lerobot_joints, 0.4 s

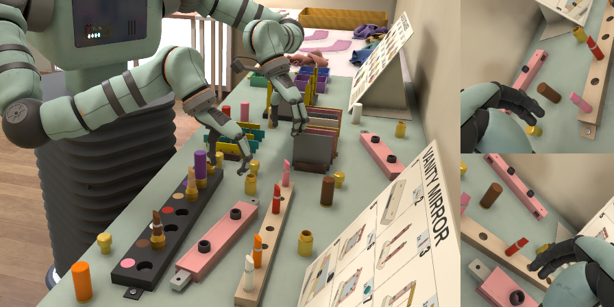R joints 56 20 -42 98 57 -103 73, 536 2 115, 0 0 -100, 94 34 0, 50, tips 12 8 105, 20 70 105, 5 71 105. L joints 47 57 -40 122 69 -101 93, 496 201 128, -1 0 -100, -100 0 1, 50, tips 12 -8 105, 20 -70 105, 5 -70 105. Torso joints 222. Base. Camera 1133 -500 513, -69 58 -43, 64 77 1
{"right_j1.pos": 56.3, "right_j2.pos": 20.4, "right_j3.pos": -41.9, "right_j4.pos": 97.9, "right_j5.pos": 57.3, "right_j6.pos": -102.9, "right_j7.pos": 73.1, "right_grip.pos": 62, "right_thumb_x.pos": 12.4, "right_thumb_y.pos": 8.3, "right_thumb_z.pos": 104.8, "right_index_x.pos": 20.3, "right_index_y.pos": 70.2, "right_index_z.pos": 105.2, "right_middle_x.pos": 5.5, "right_middle_y.pos": 70.8, "right_middle_z.pos": 105.1, "left_j1.pos": 46.8, "left_j2.pos": 57.2, "left_j3.pos": -40.2, "left_j4.pos": 122.1, "left_j5.pos": 68.5, "left_j6.pos": -101.1, "left_j7.pos": 93.3, "left_grip.pos": 62, "left_thumb_x.pos": 12.4, "left_thumb_y.pos": -7.9, "left_thumb_z.pos": 104.5, "left_index_x.pos": 20.3, "left_index_y.pos": -70.5, "left_index_z.pos": 105.0, "left_middle_x.pos": 5.4, "left_middle_y.pos": -70.4, "left_middle_z.pos": 104.9, "t1.pos": 221.7, "forward.pos": 0.0, "left.pos": 0.0, "turn_left.pos": 0.0}

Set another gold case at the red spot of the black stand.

{"right_j1.pos": 58.9, "right_j2.pos": 11.2, "right_j3.pos": -50.6, "right_j4.pos": 90.5, "right_j5.pos": 49.9, "right_j6.pos": -99.8, "right_j7.pos": 79.9, "right_grip.pos": 62, "right_thumb_x.pos": 12.5, "right_thumb_y.pos": 8.3, "right_thumb_z.pos": 104.8, "right_index_x.pos": 20.3, "right_index_y.pos": 70.4, "right_index_z.pos": 105.2, "right_middle_x.pos": 5.7, "right_middle_y.pos": 70.9, "right_middle_z.pos": 105.1, "left_j1.pos": 38.6, "left_j2.pos": 68.3, "left_j3.pos": -32.4, "left_j4.pos": 115.6, "left_j5.pos": 69.0, "left_j6.pos": -84.0, "left_j7.pos": 76.5, "left_grip.pos": 63, "left_thumb_x.pos": 12.6, "left_thumb_y.pos": -7.2, "left_thumb_z.pos": 104.5, "left_index_x.pos": 20.4, "left_index_y.pos": -70.6, "left_index_z.pos": 104.9, "left_middle_x.pos": 5.4, "left_middle_y.pos": -71.3, "left_middle_z.pos": 105.0, "t1.pos": 221.0, "forward.pos": 0.0, "left.pos": 0.0, "turn_left.pos": 0.0}
